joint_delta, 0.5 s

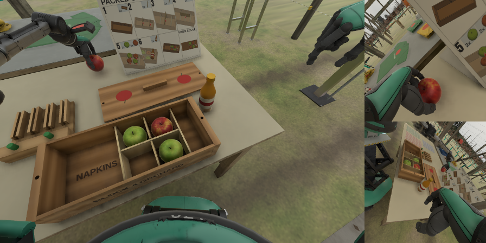R joints 114 73 -92 87 129 -90 -67, 468 -334 245, 0 0 -100, 7 100 0, 33, tips 15 14 124, 15 80 125, 6 44 74, -10 40 66, -22 39 60. L joints 89 43 -84 41 76 -49 16, 710 450 66, -1 0 -100, -97 -25 1, 43, tips 15 -8 125, 15 -86 126, 6 -45 63, -10 -42 56, -22 -42 51. Torso joints 234. Base. Head 3 49. Camera 135 4 453, 55 3 -83, 5 -100 -1

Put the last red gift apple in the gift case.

R500501500501500500500501t500500500i500500500m500501500r499500500l501500500 L506509500517495492508484t501481499i501518499m500500500r500500501l500500500 B500500500
